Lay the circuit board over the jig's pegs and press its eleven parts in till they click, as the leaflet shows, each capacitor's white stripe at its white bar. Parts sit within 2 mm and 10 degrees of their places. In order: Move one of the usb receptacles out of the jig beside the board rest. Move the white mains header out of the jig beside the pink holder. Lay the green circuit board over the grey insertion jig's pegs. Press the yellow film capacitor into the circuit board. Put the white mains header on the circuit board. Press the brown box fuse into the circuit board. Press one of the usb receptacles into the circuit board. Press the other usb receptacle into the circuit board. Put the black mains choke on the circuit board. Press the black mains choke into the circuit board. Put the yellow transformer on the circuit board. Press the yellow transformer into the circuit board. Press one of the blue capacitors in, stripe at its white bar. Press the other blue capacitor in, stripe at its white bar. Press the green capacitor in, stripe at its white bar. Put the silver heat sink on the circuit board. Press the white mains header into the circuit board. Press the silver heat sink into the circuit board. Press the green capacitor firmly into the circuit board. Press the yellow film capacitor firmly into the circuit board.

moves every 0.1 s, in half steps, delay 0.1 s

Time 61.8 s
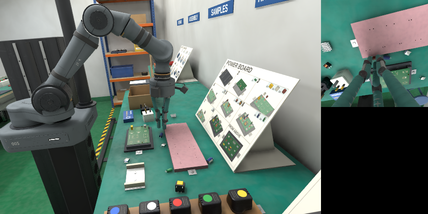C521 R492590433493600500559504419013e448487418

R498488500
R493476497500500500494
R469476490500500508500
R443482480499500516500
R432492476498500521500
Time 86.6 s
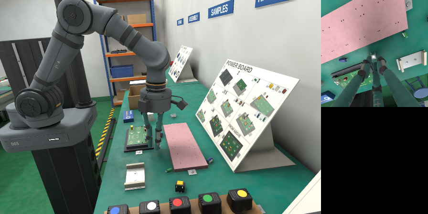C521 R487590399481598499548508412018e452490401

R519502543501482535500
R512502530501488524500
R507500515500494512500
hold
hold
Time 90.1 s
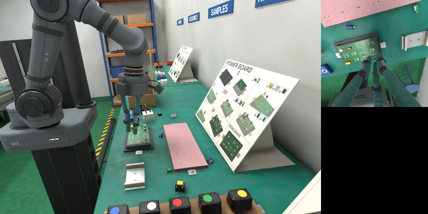C521 R463580406484599498557507418017e425475399

R492532500
R498520500
R500508500500500500500
hold
hold
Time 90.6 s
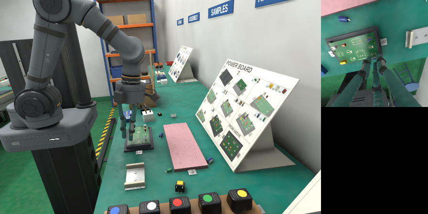C521 R461585406482598498557509418017e427476399

R500502500500502500500
R500506500
R500508500500502502500
R500508500
R500506500
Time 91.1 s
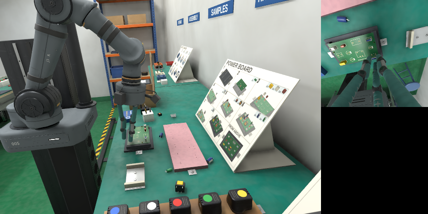C521 R461586406481598499556509418017e429477399

R500506500
R500504500
hold
hold
R500502500501500494500
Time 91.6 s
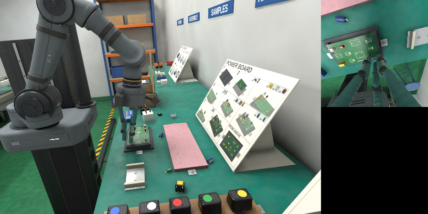C521 R461587406481598499556509418017e429477399

R498502500500500490500
R500504500
R500510500
R502514500
R500518500
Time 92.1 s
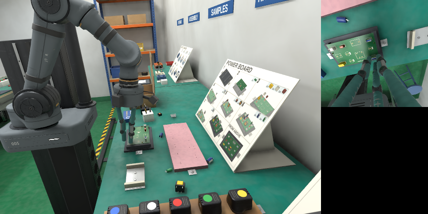C521 R460588406486599499556507418017e427476399

hold
hold
R500506500
R500498500
R500494500
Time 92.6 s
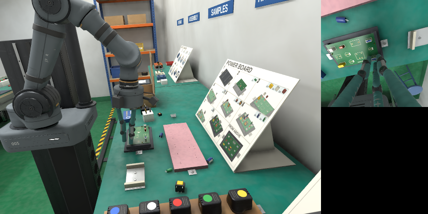C521 R460588406486599499556507418018e427477399

R500492500
hold
hold
hold
R500506500
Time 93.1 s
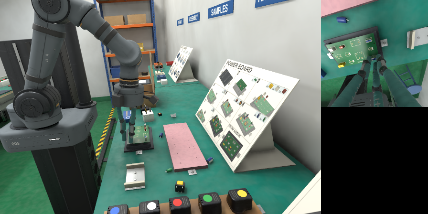C521 R460587406486599499556507418018e426476399

R500510500500500500510
R500506500500500500506
R500502500
hold
R500498500
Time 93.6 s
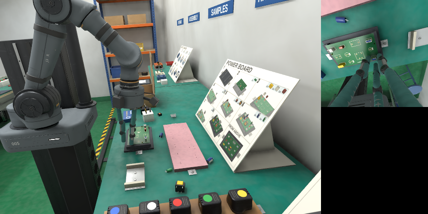C521 R460589406486599499556507418024e427477399

R500482500
R500462500
R501442506500492500500
R505434513502480500507
R512454530506458499500
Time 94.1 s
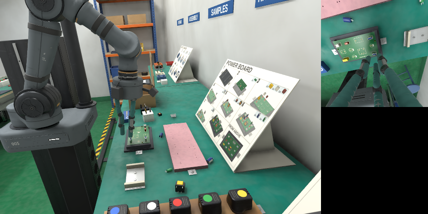C521 R461578407487599498562507422025e421474399

R519480545508436498500
R522496553508426500500
R523500555508424500500
R520500553510426498500
R520500551510426498500
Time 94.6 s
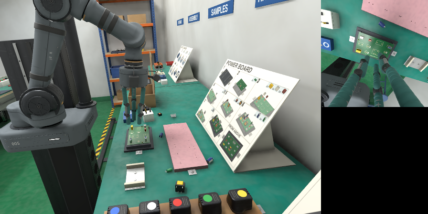C521 R467575421488599498596511475031e425475405

R522500553510424498500
R522502553507424497500
R520500553507424497500
R520500553508424498500
R522500553508426498500
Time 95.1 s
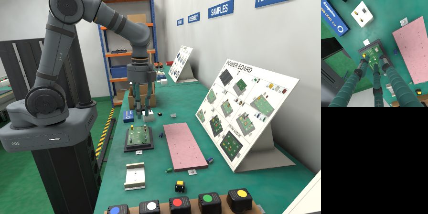C521 R472575435491600498589509545031e430477413

R522500553507426497500
R522500553507424497500
R522500553507424497500
R522500553506426497500
R520500553506426497500
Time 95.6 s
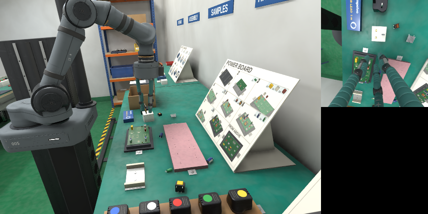C521 R479575449494600499539504592031e435481421

R520500553506424497500
R522500553506424497500
R522500553504424497500
R522500553503424495500
R522500553503424495500
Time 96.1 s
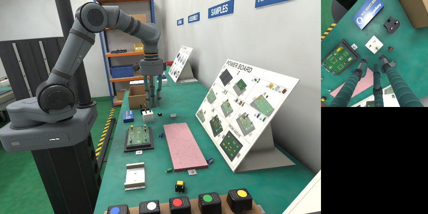C521 R484575463497600499469500595031e441485431

R522500551503426495500
R522500551501426496500
R520504549501428496500
R517514544502440498500
R512526532502456498500
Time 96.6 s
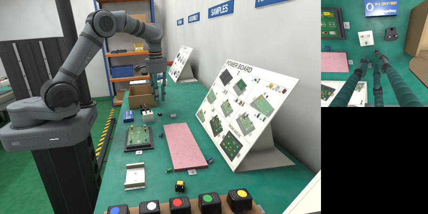C521 R490576476499600499418500557031e445489441

R509540517502474498500
R503548507
R502546502500498500500
R500536500
R500522500
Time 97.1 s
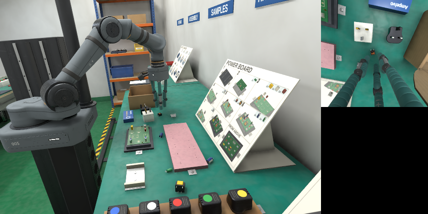C521 R491587479499600499411500546031e448494444

hold
hold
hold
R504508497
R506518497502500498500
R504524497
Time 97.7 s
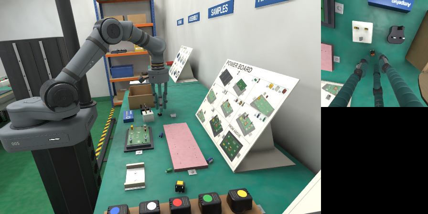C521 R492590478500600500411500547031e448495444

R500522500
hold
R502504500
hold
R500500500500500500487
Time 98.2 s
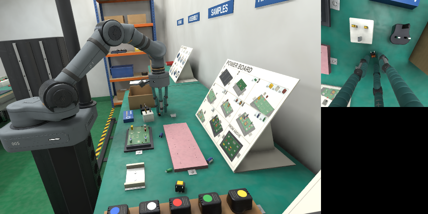C521 R492593478501600500411500547031e449496444

R500500500
hold
hold
hold
hold
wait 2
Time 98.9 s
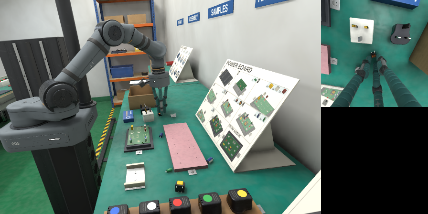C521 R492593478501600500411500547020e449496444

R500480500
R500458502
R500434500500502500500
R498424498498508502500
R498438488499532504500
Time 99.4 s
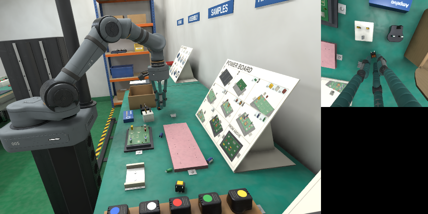C521 R492581478500600500413500549020e447492442

R497464476498558509500
R498486468496572511500
R498496468496578509500
R496500468494578509500
R497500466492578510500
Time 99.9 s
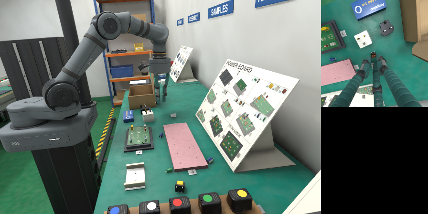C521 R491576470493600499459498591020e448490439

R497502466492578510500
R497502466489578508500
R495500466487576509500
R496500468487576509500
R498500468485578507500
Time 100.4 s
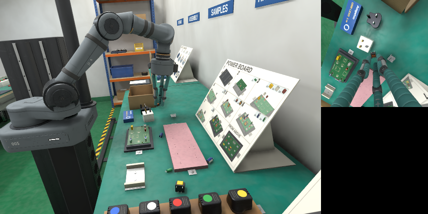C521 R490576462483599498530507595020e451491435

R497500466485578507500
R496500468483576507500
R498500468481576508500
R498500468481576508500
R497500466479576506500
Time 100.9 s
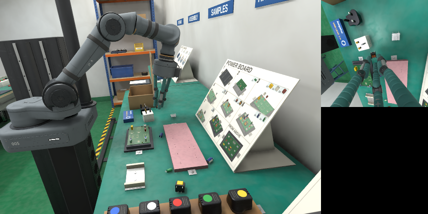C521 R489576453475597497584523550020e454492432

R495500466479576506500
R496500468477574507500
R498500468475574507500
R498500468475574507500
R498500468473574507500
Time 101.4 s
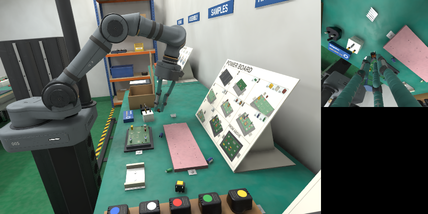C521 R488576444467594497593531479020e457493428

R497500466471572506500
R496502470473570505500
R497506472473564505500
R497518476478550504500
R499532486484532503500
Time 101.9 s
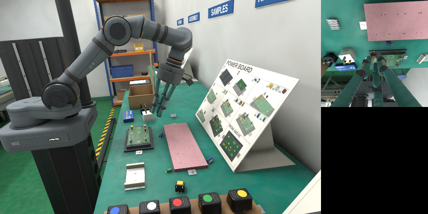C521 R487577436460592496561523424020e461496426

R500540492492516502500
R500544498498506500500
R500542500
R500534500
R500520500
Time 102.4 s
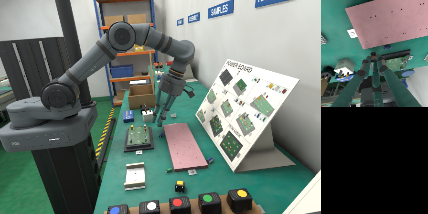C521 R487588435459591496555521419020e464500425

hold
hold
hold
R502504500
R504510501
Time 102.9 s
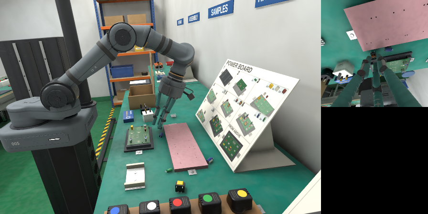C521 R487589435459591496555521419020e464500425

R506508501
R509502502
hold
R504500501500500498500
R504498501500500492500
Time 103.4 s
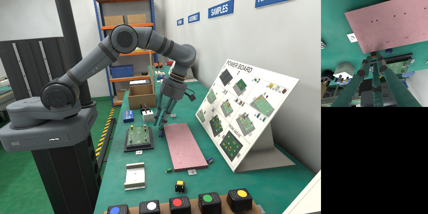C521 R489590435459591496555520419020e465502426

R506496501501500485500
R508494498503500483500
R508494500503500483500
R508494500503500483500
R509496502503500483500
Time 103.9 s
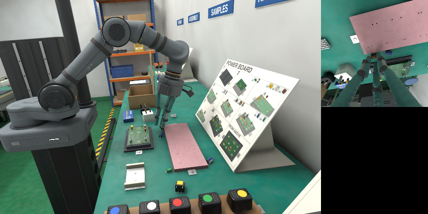C521 R491589435473596497557514419020e458494423

R508498500501500484500
R508500500501500485500
hold
hold
hold
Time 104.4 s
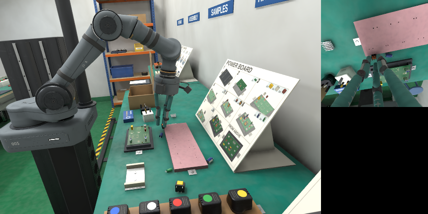C521 R492589435482598498558509419020e454491422

R500482500
R492466500500500500492
R471458497501500504500
R446460496500500508500
R421474493499500515504
